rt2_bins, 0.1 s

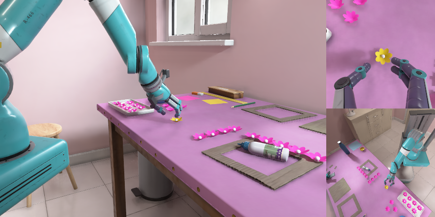R 434 -294 40, 58 -25 -78, -25 -96 12, 37, tips 0 -26 121, 10 26 123, -10 26 123. Camera -318 -484 252, 93 26 -25, 27 -96 0

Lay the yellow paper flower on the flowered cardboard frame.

0 132 126 123 128 128 128 168 128 122 129 128 132 129 128 132 129
